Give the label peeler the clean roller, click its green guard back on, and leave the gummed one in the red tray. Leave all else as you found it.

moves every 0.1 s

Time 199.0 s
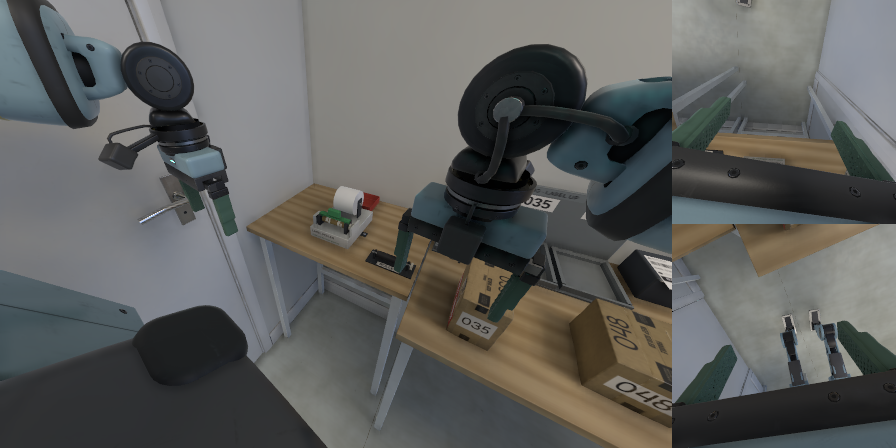C535 R536562300500600501578501437110e588520243 L444559334499600500422499562110e384498288

hold
B501502497
B505506489
B510512477
B514519466
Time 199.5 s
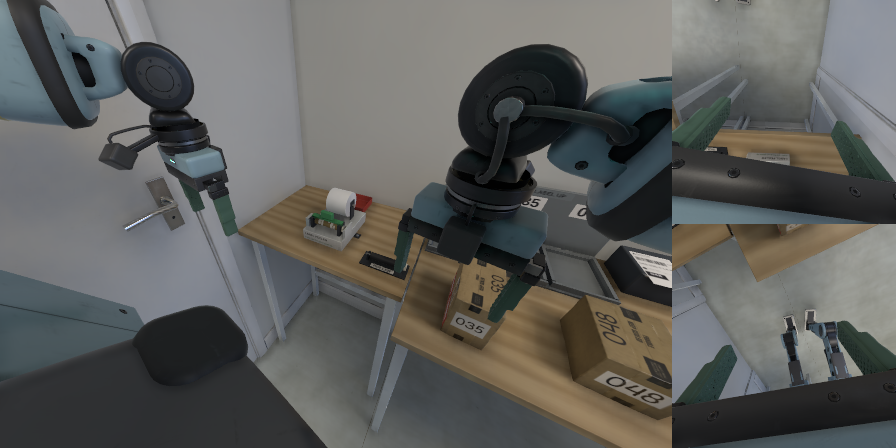C535 R536562300500600501578501437110e588520244 L444559334499600500422499562110e384498288

B518524456
B522528448
B525531443
B526532439
B527533438
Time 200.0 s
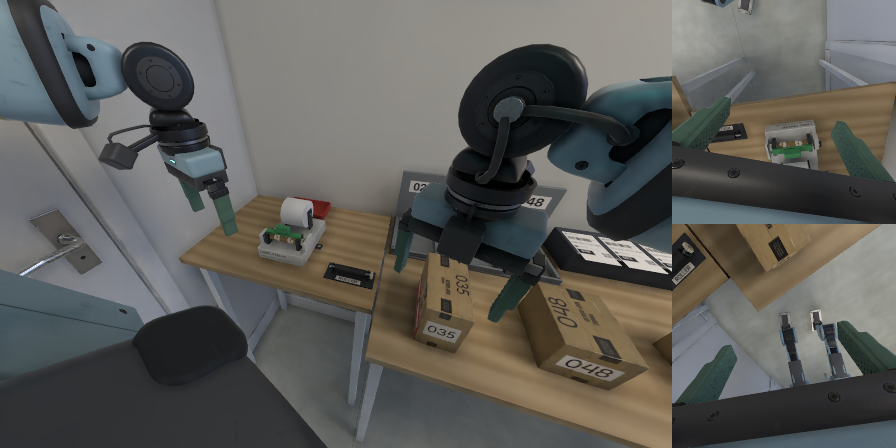C535 R536562300500600501578501437110e588520243 L444559334499600500422499562110e383498283

B527533438
B525531441
B523528446
B520525454
B516520462
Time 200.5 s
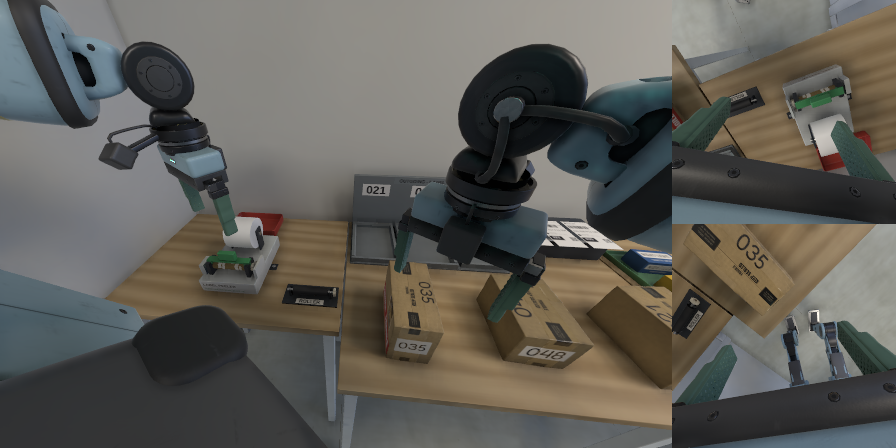C535 R536562300500600500578501437110e588520243 L444559334499600500422499562110e384498284

B511515472
B506509484
hold
hold
hold
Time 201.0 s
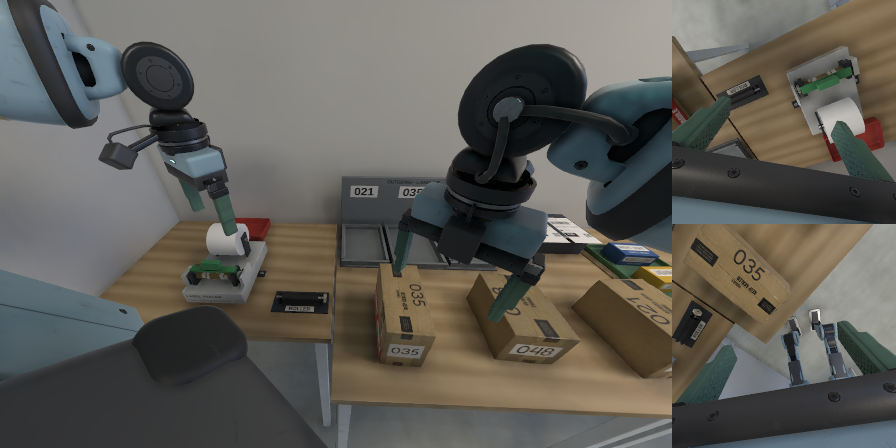C535 R536562300500600501578501437110e588520243 L444559334499600500422499562110e384498288

hold
hold
L496506503500505500460
L492512506500510500460
L487519510500516500460
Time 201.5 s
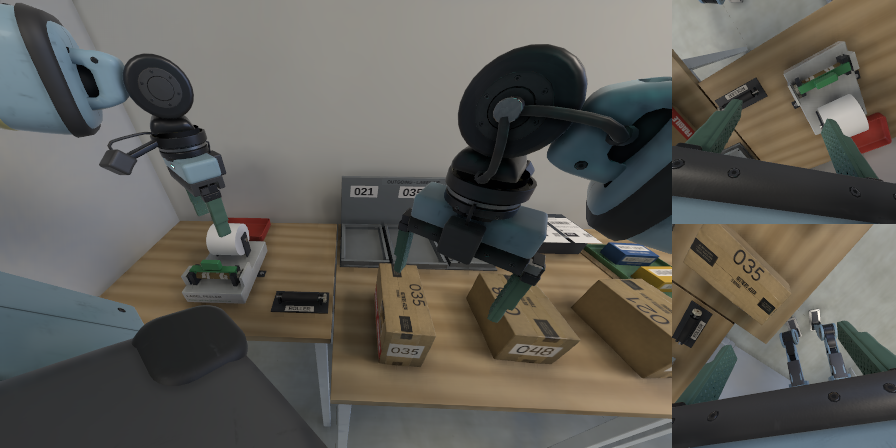C535 R536562300500600501578501437110e588520243 L442562336499600500429500570080e383501289

L483525513500522500469
L480530515500526500500
L479531516500527500500
L479531516500527500500
L479531516501527500500
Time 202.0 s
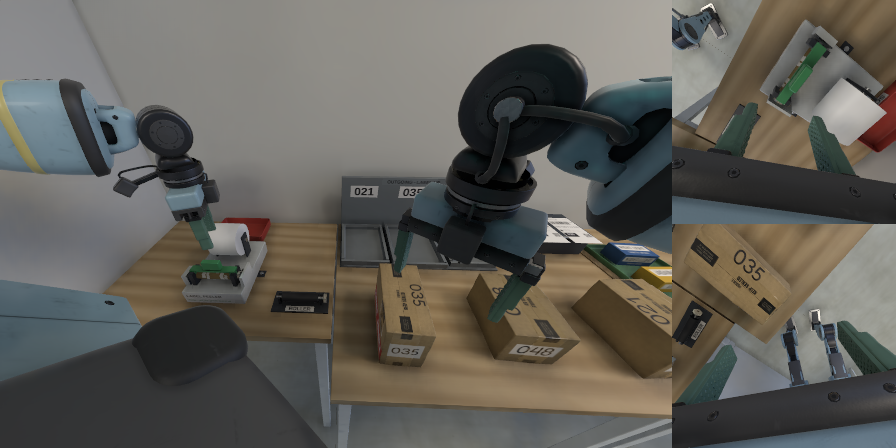C535 R536562300500600501578501437110e588520243 L431578344500600499470501595056e377513292

L480530515501526500500
L482527514500523501500
L486520511500518501500
L491513507500512500500
L496506503501506500500
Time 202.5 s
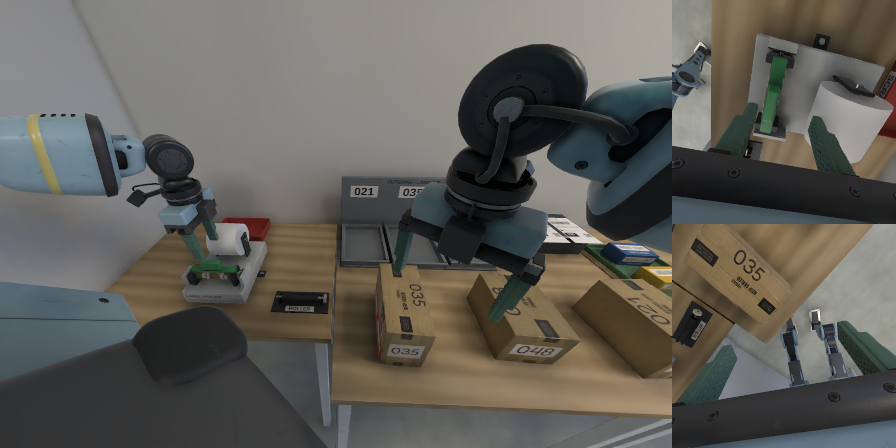C535 R536562300500600501578501437110e588520243 L423590350500600499503501600056e375518294

L499502501
hold
hold
L502507494
L503513489500499500484
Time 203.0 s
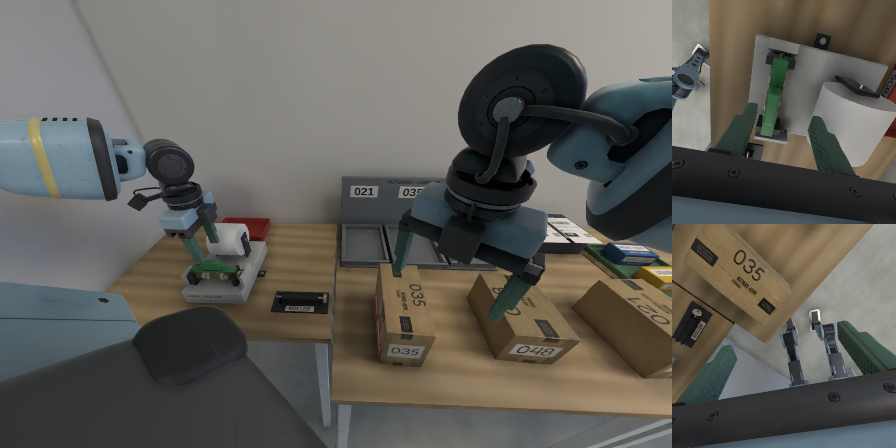C535 R536562300500600501578501437110e588520243 L424591349500600500504500600056e375518293

L503515489
L502515493
L501515497
L500514499
L500510500
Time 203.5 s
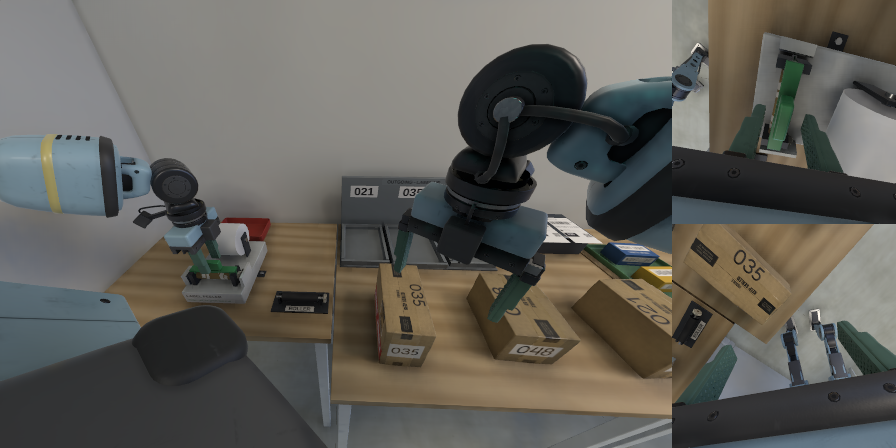C535 R536562300500600501578501437110e588520243 L425600346500600500503500600040e375519294

L500507500
L500504500
L500501500
hold
L500499500500500500460
hold
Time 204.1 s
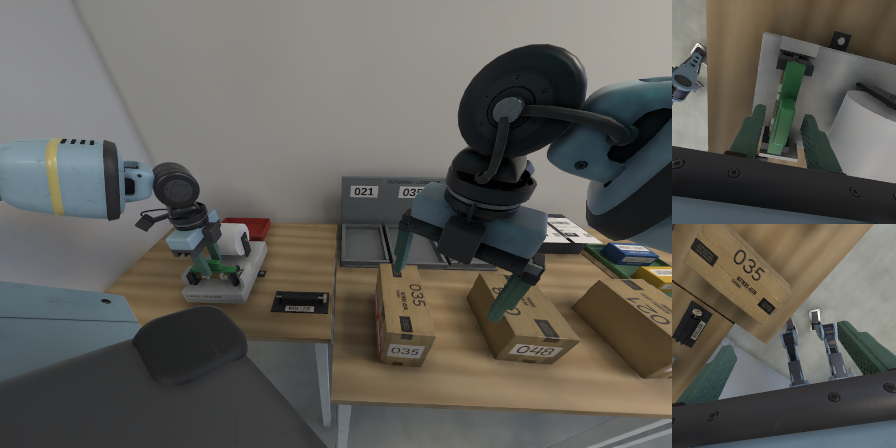C535 R536562300500600501578501437110e588520243 L425601345500600500503500600040e375519294

hold
hold
hold
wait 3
L500494501
L500487501
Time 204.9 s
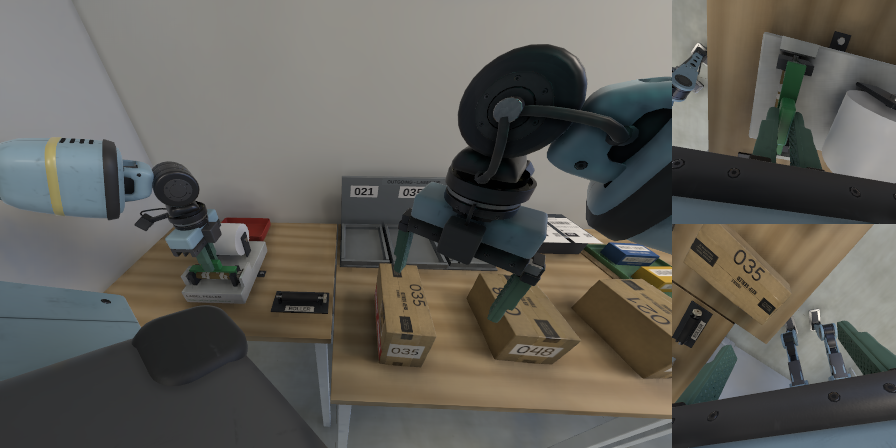C535 R536562300500600501578501437110e588520243 L425601345500600500503500600013e375519294

L500481500
L500482499
L500482500
L501481501
L509478502
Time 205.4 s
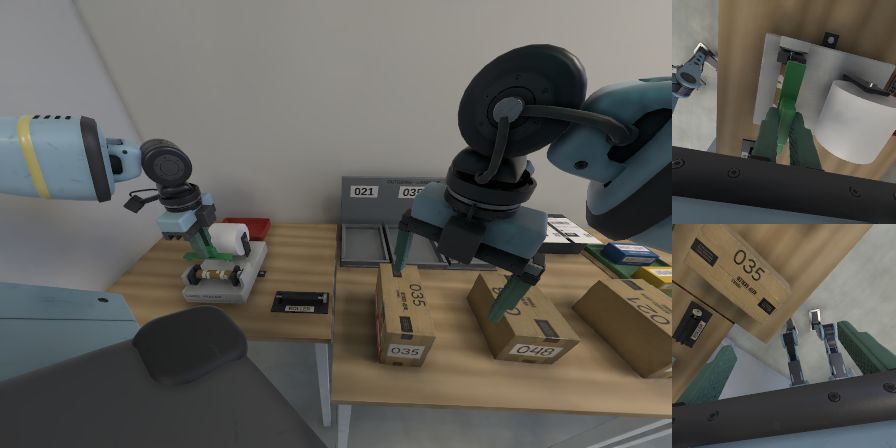C535 R536562300500600501578501437110e588520243 L425589346500600500503500600013e375517292

L519478504
L533486509499499500500
L543496512
L536504510
L524506507500500499500
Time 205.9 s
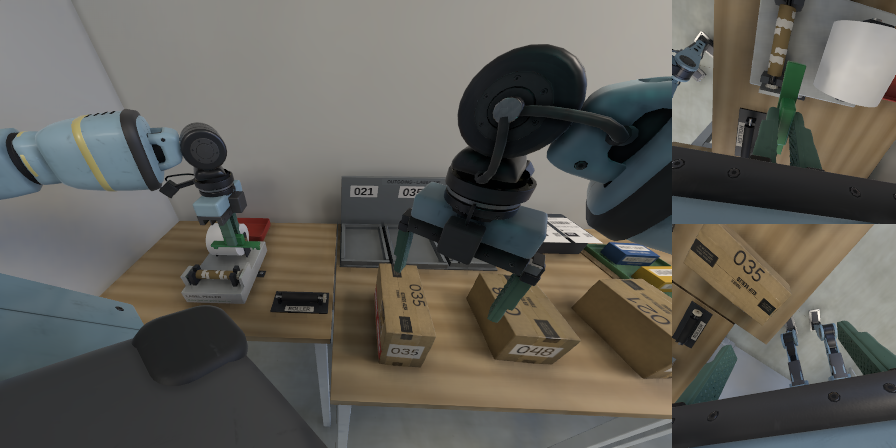C535 R536562300500600500578501437110e588520243 L442585350499600499503501600013e379527306

L519506505
L518507504
L517508505
L519512506500499500500e520574522
L524519506e530565522
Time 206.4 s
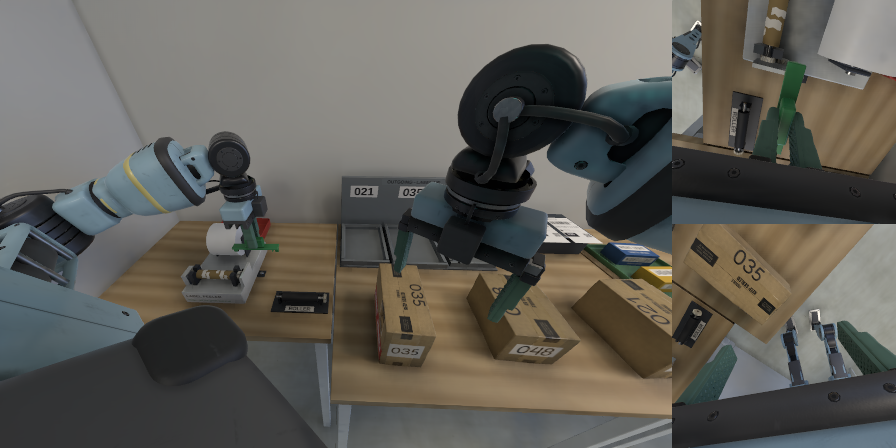C535 R536562300500600501578501437110e588520243 L453590354501600500502500600013e386553317

L529522507e530541519
L531528507e525522515
L531536507e523517512
L526541507500500500500e519519507
L520542506
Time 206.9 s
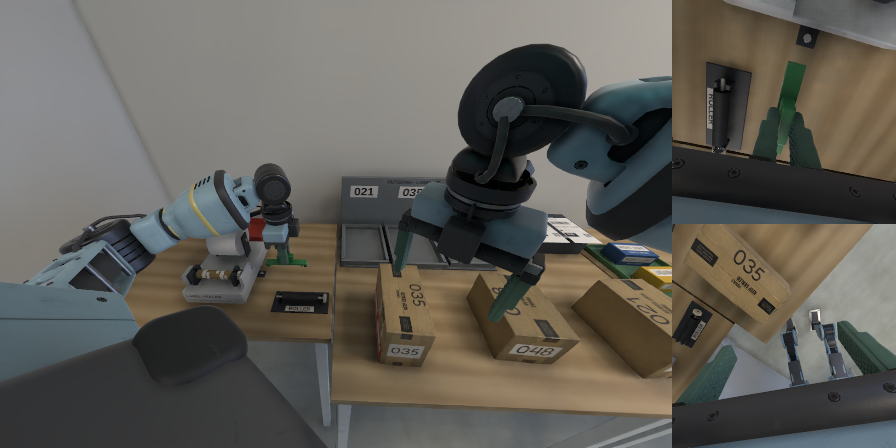C535 R536562300500600501578501437110e588520243 L468608358500600500502500600013e400570325

L512534503
L505524501
L502513500
L501508499
L500503500
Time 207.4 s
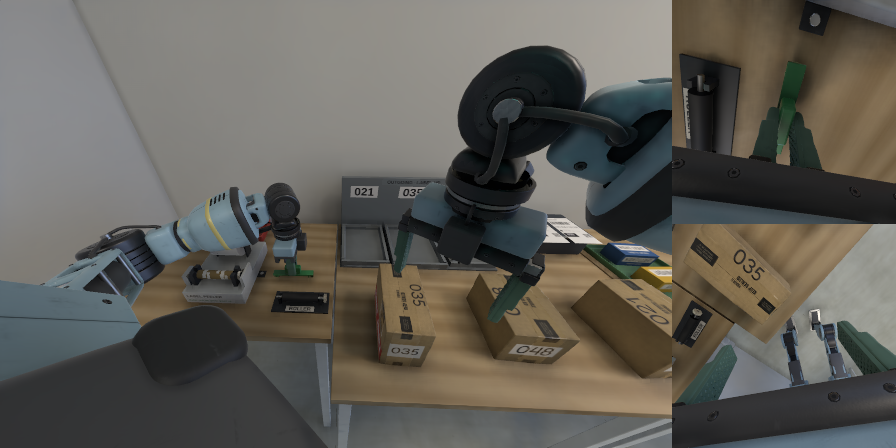C535 R536562300500600501578501437110e588520243 L470617359500600500502500600013e403575325

hold
hold
L500500501500500500500
hold
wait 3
L500500500500500500527
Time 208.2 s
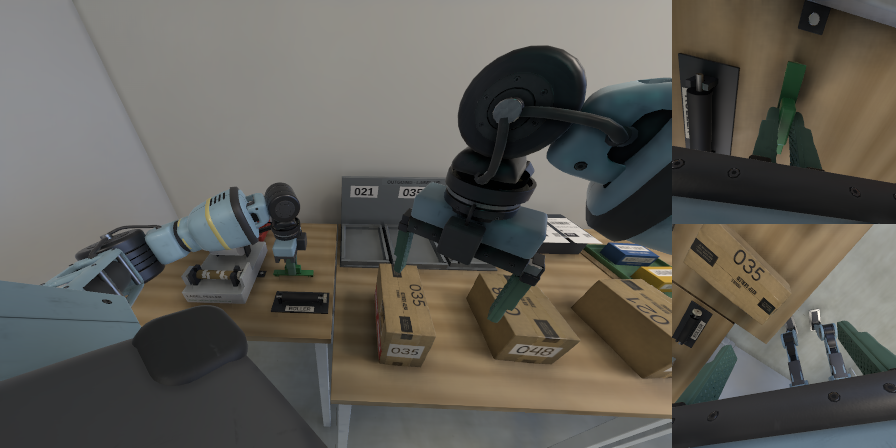C535 R536562300500600501578501437110e588520243 L470617359500600500502500600013e403575325

hold
hold
hold
hold
hold
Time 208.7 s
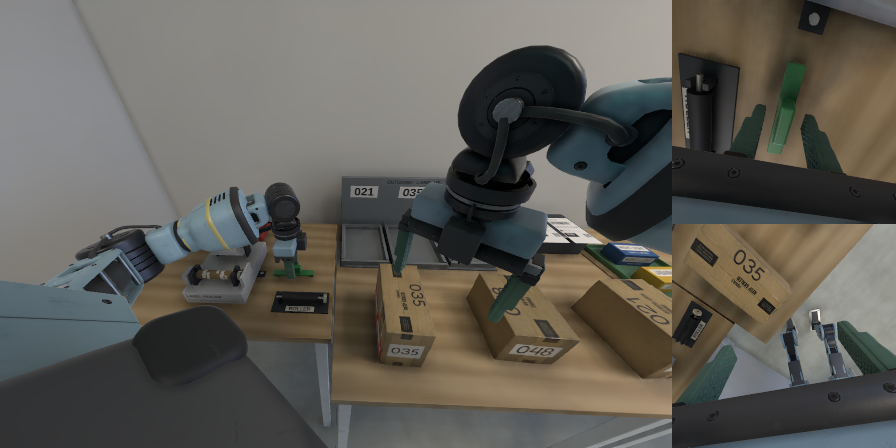C535 R536562300500600501578501437110e588520243 L470617359500600500502500600040e403575325

L500497499
L500490499
L499480499
L498470499
L493462499500500500516e495483503
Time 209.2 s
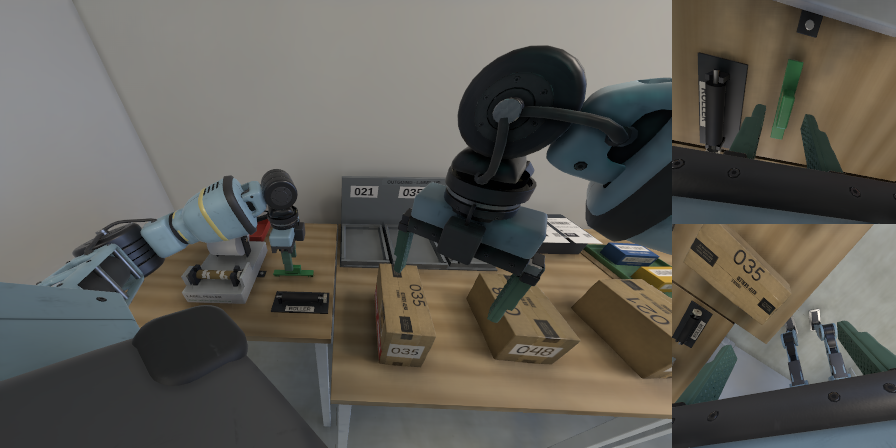C535 R536562300500600501578501437110e588520243 L470607358500600500502500600041e403572326

L483460496e486475499
L471464493500501500500e472463491
L461474490e460454480
L455484488
L452490488
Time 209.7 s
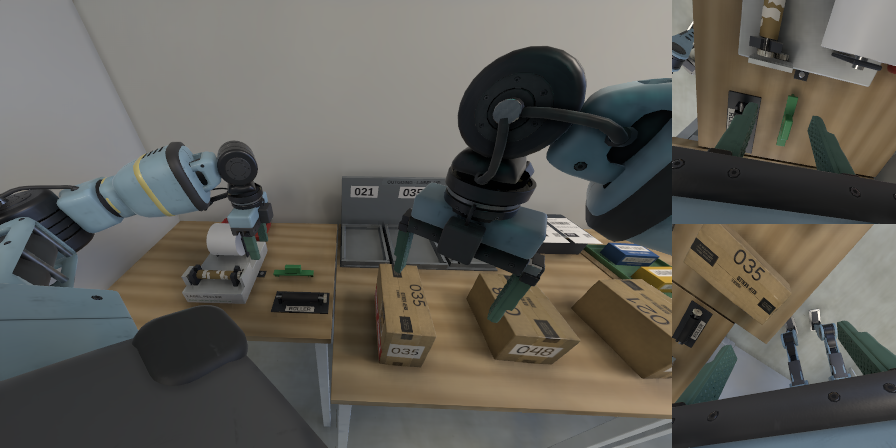C535 R536562300500600501578501437110e588520243 L453593354500600500503500600056e387551318

L452495488500501500500
L452500488e475443456
L454506488500501500500
L457511489
L467515492
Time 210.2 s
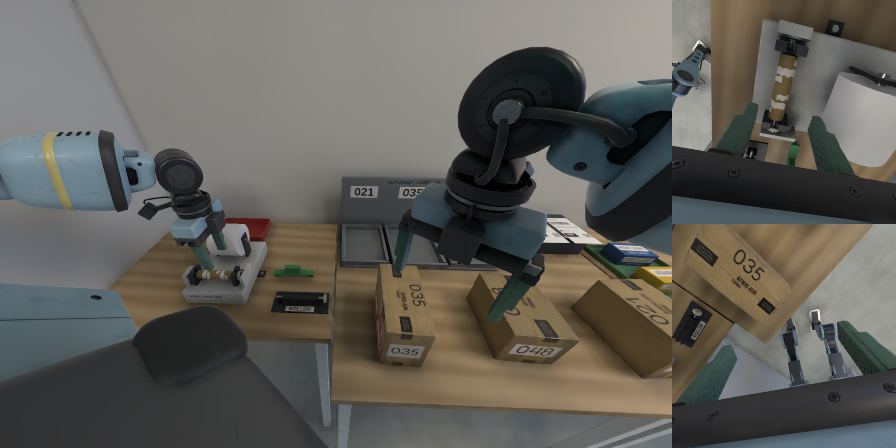C535 R536562300500600501578501437110e588520243 L428595347501600500504500600056e374524296

L482515496500500501500
L493512498
L498506500
hold
hold
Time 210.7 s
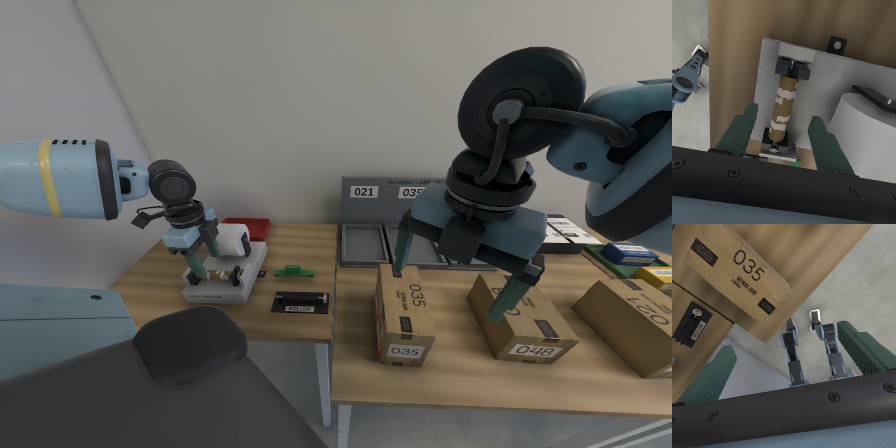C535 R536562300500600501578501437110e588520243 L423600346500600500504500600056e373522293

hold
L500500500
L501503500
L503509499
L504514499500499500484
L504515499
L502514500500499500500
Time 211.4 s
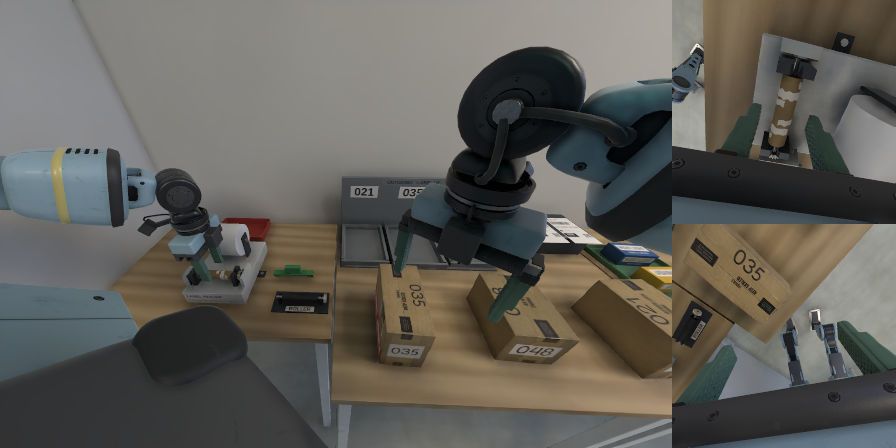C535 R536562300500600501578501437110e588520243 L425605345500600500503500600042e374523295

L501513500
L500511500
L500508500
L500504500
hold
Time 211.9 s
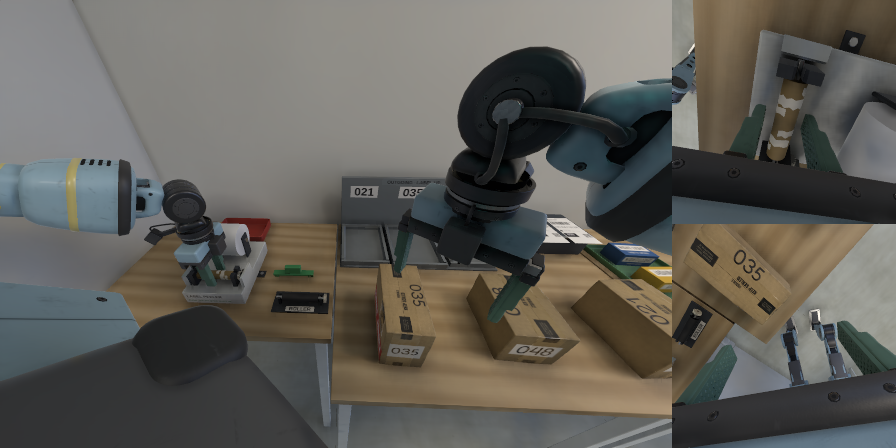C535 R536562300500600501578501437110e588520243 L425610345500600500502500600040e374525297

hold
L500500500500500500460
hold
hold
hold
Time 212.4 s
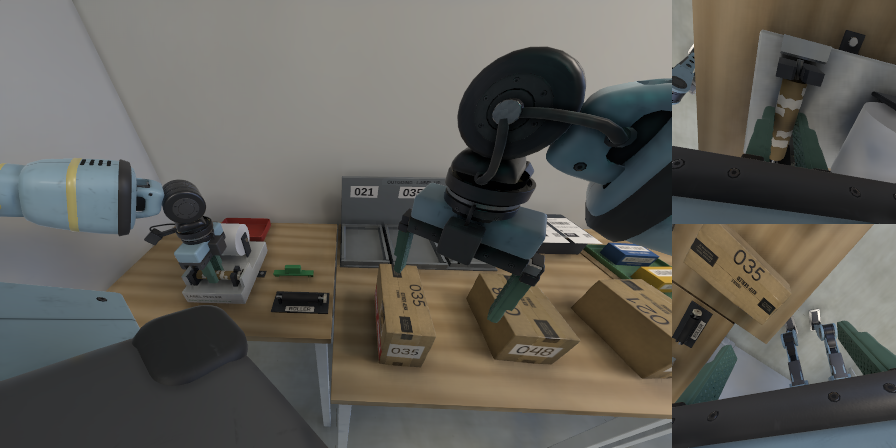C535 R536562300500600501578501437110e588520243 L425610345500600500502500600021e374525297

hold
hold
L500491500
L500482500
L500475500
L500471502
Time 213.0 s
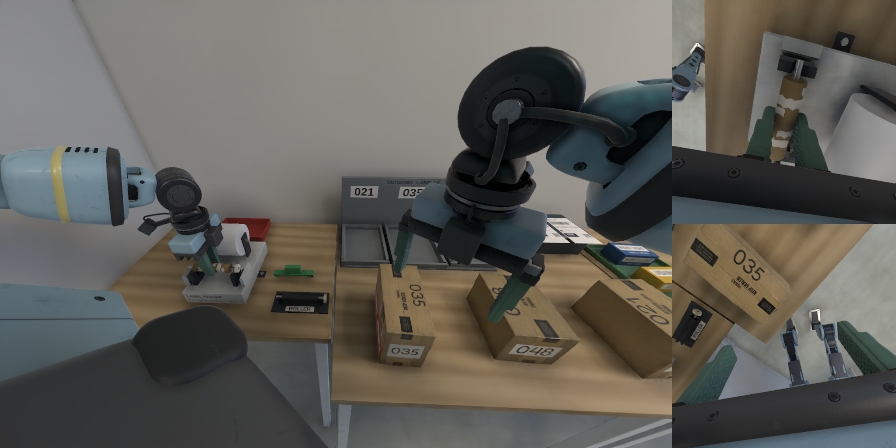C535 R536562300500600501578501437110e588520243 L425603345500600500502500600021e374523295

L499465510
L497461521e500505503
L496464533
L495471543
L494483549
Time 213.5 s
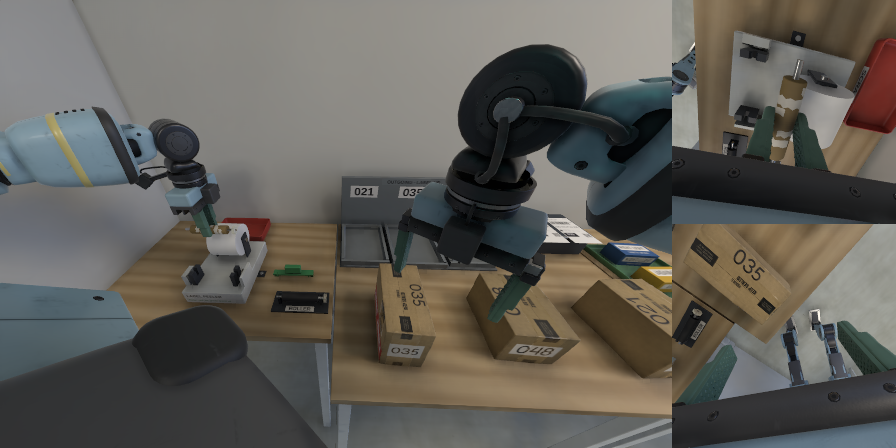C535 R536562300500600501578501437110e588520243 L423583362500600500503500600021e375527300

L494494552500501500500
L493505553
L492515552500500500500
L493525549500500500500
L495530546
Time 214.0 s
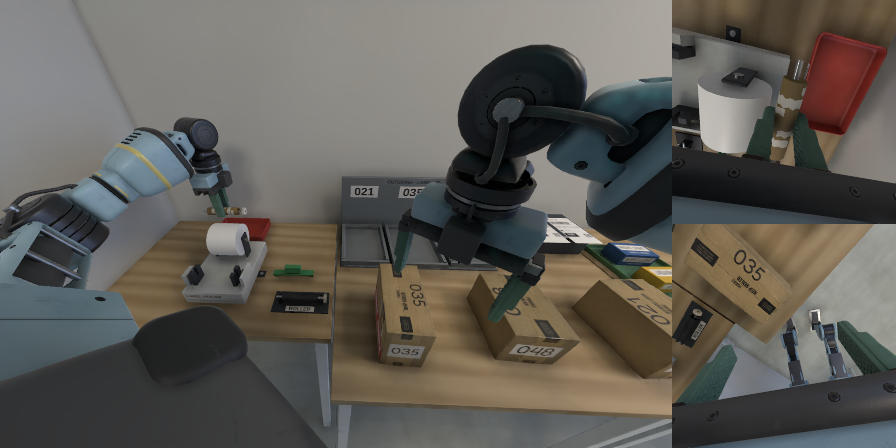C535 R536562300500600501578501437110e588520243 L419589389502600499504501600021e389555320

L496530544
L497528539501501502500
L499525526
L499520514
L498511505
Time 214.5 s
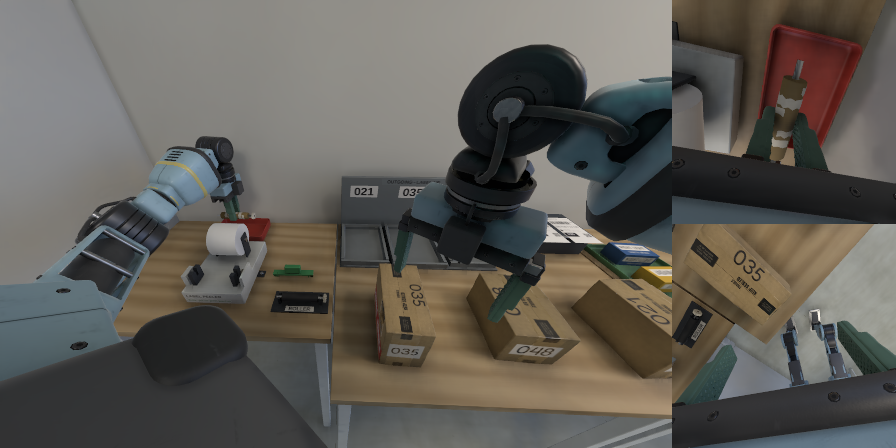C535 R536562300500600501578501437110e588520243 L417602404500600500505500600021e406564330

hold
hold
hold
L501508502
L501517503500499500500
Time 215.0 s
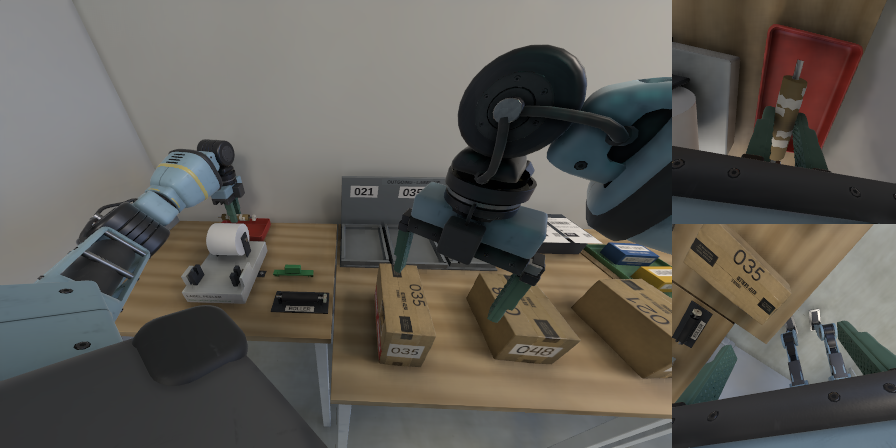C535 R536562300500600501578501437110e588520243 L417604405500600500505500600021e406564330

L501526503
L501529503500499500500
L500527501
L500522500
L500517500
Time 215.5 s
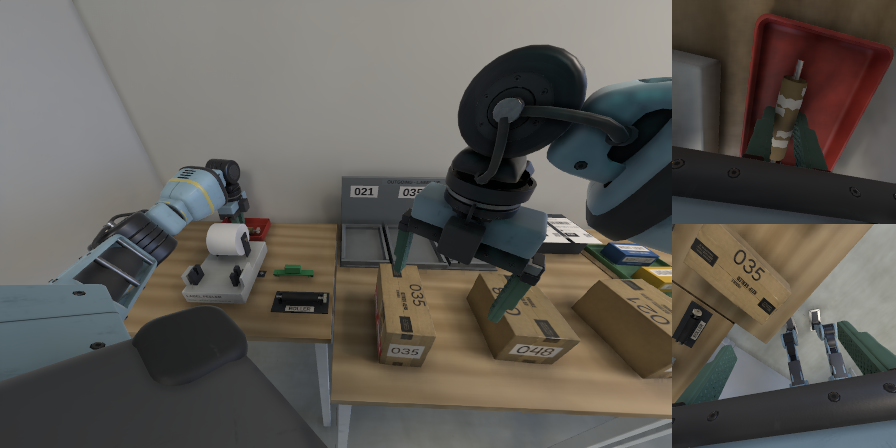C535 R536562300500600501578501437110e588520243 L417618406500600500503500600021e408569330

L500512500
L500506500
hold
hold
hold
L500501500500500500510
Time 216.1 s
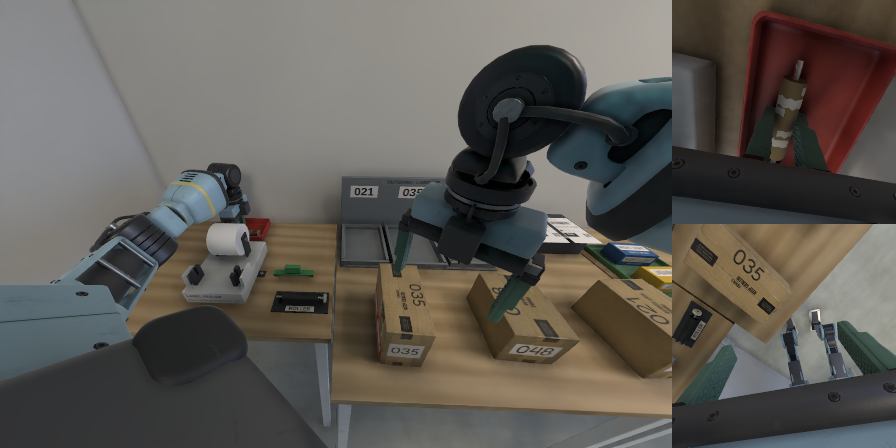C535 R536562300500600501578501437110e588520243 L417620406500600500503500600021e408570329

hold
hold
hold
L500498500
L500491500
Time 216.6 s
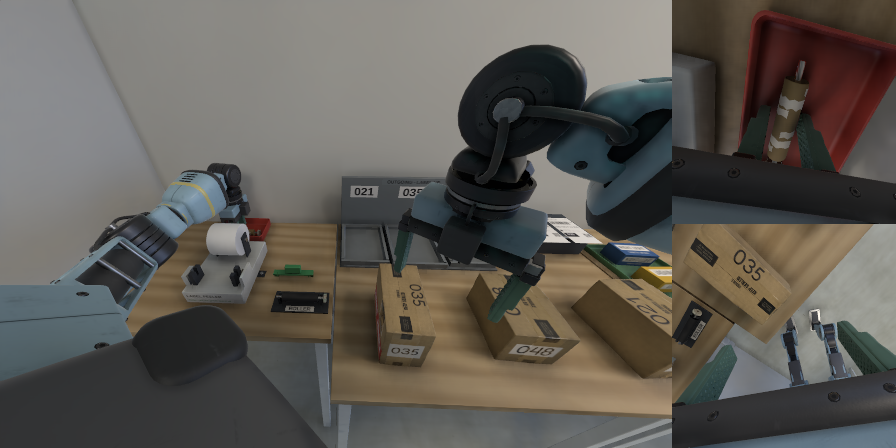C535 R536562300500600501578501437110e588520243 L417620406500600500503500600031e408570329

L500481500
L501470499
L504463496500500500525
L511460488
L517459479e484488495
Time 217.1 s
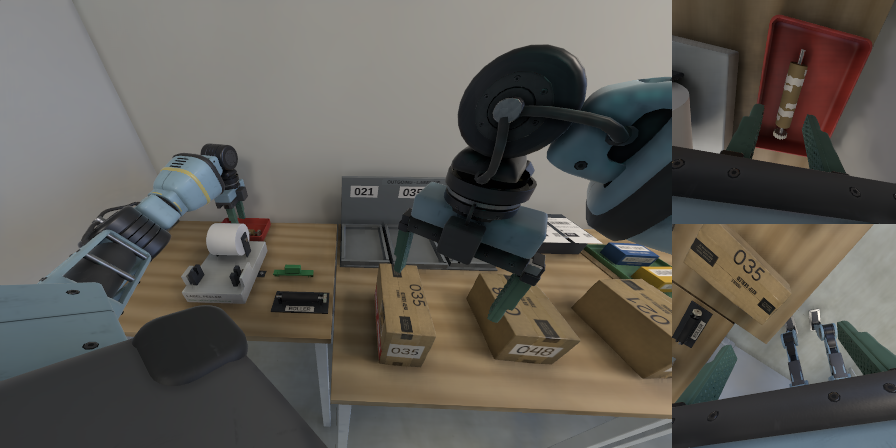C535 R536562300500600501578501437110e588520243 L420604403500600501503499600050e405566329

L521460474e483487493
L524462472e484485493
L527467469e485482494
L529472466e486484493
L531479462e489490494
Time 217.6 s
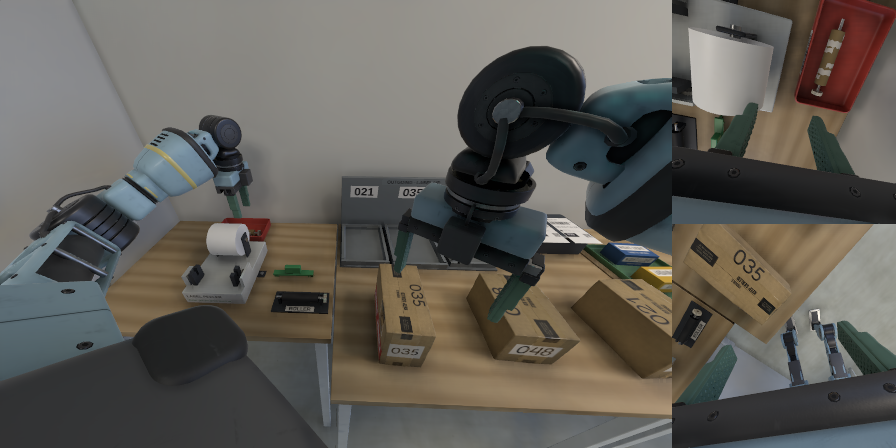C535 R536562300500600501578501437110e588520243 L433585387499600501503499600056e396557325

L533488460
L533497460
L533505460
L533513461500500499500
L533519462
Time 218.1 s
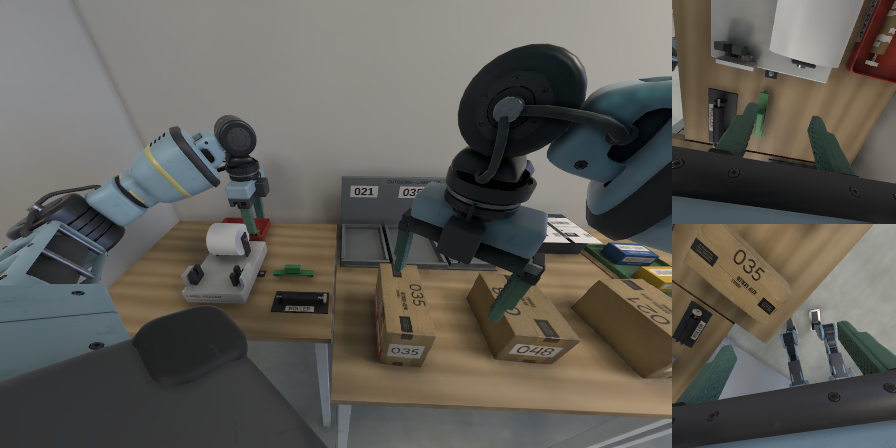C535 R536562300500600501578501437110e588520243 L451585365499600501503499600056e393556323

L532523462
L531525463
L530525464
L530525464
L529524465
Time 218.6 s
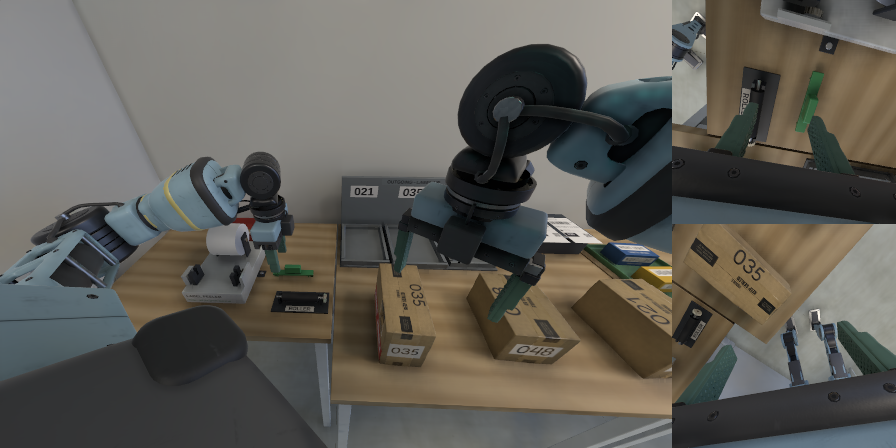C535 R536562300500600501578501437110e588520243 L468598345500600500504500600056e397563324

L525523470
L516521480
L508517490
L502510497
hold
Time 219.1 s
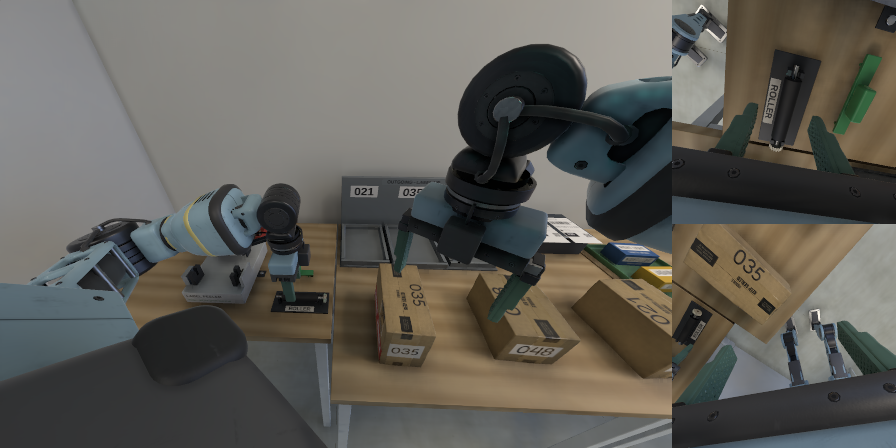C535 R536562300500600501578501437110e588520243 L475608336500600500504500600056e401570325

hold
hold
L504507501
L508515503500500500484
L508518502
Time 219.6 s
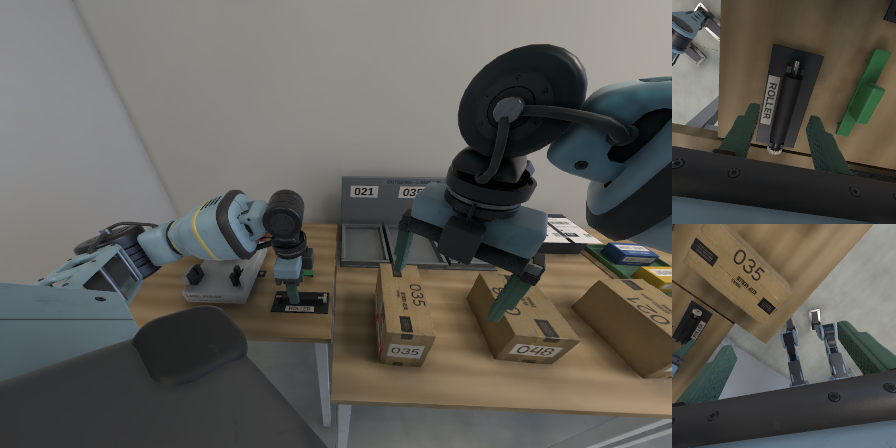C535 R536562300500600501578501437110e588520243 L477612337500600500504500600045e403573326

L505517502
L503516501
L501514500
L500511500
L500508500
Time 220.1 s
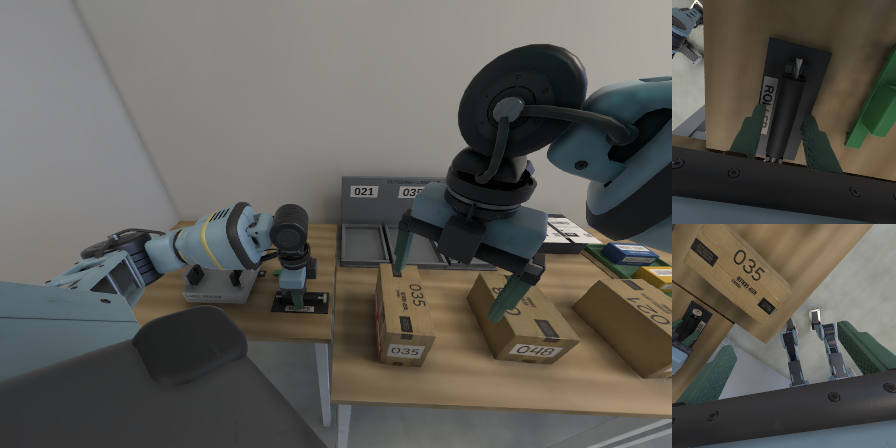C535 R536562300500600501578501437110e588520243 L478619337500600500504500600040e403576325

hold
hold
L500500500500500500460
hold
hold
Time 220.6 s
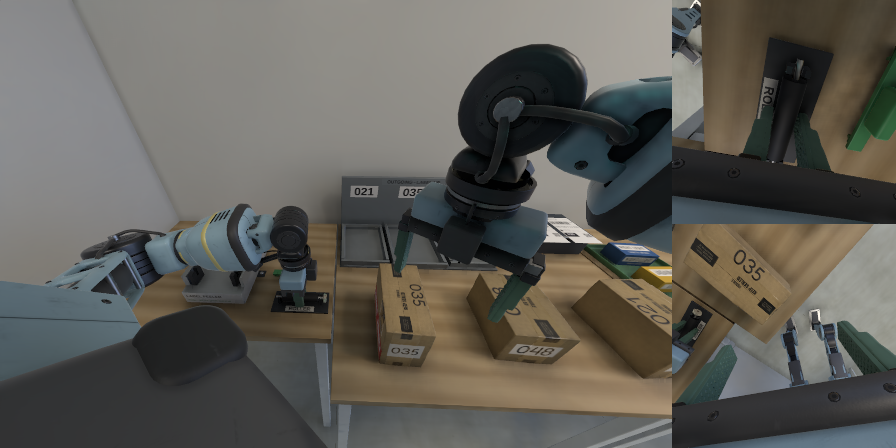C535 R536562300500600501578501437110e588520243 L478620337500600500504500600021e403576325

hold
hold
hold
L500492500
L499483500
L496473501
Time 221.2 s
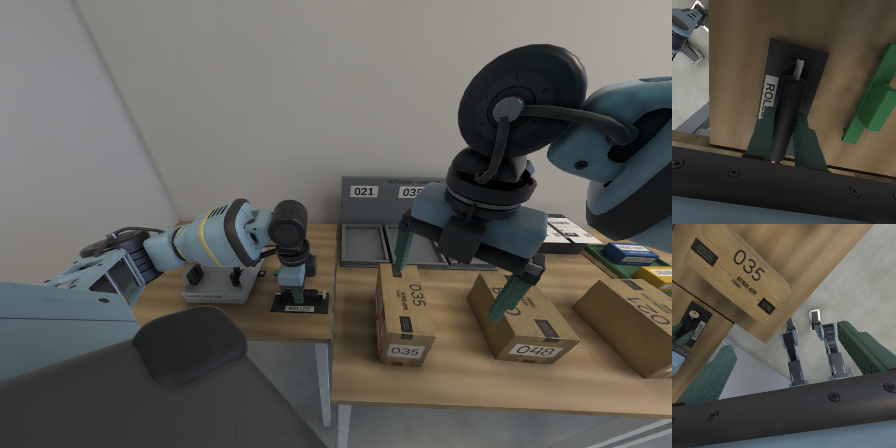C535 R536562300500600501578501437110e588520243 L478615337500600500504500600021e403575325

L490467502
L477466504
L465470506
L457476507
L454480508
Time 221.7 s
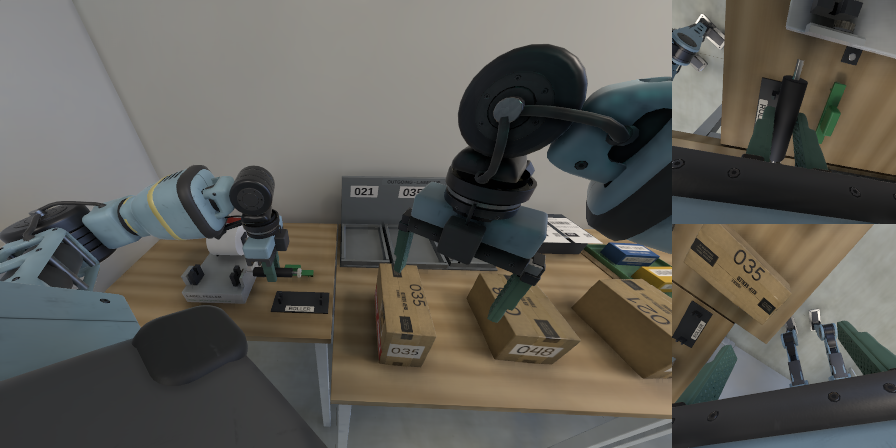C535 R536562300500600501578501437110e588520243 L462599340500600500504500600021e391559321

L452485509
L451490509e471431462
L450495509e478442460
L450498509501499500500e484456462
L453502508
